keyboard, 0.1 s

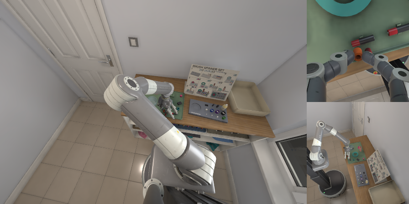R 98 800 459, 4 100 -2, 82 -4 -57, 11, tips 0 -18 175, 30 109 169, 0 17 177, -30 110 169. Base. Camera 1724, 0 83 56, 100 0 0

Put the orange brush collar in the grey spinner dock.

> d22 r5 s2 e1 x11 index 0 -3 1 ring 0 -2 1
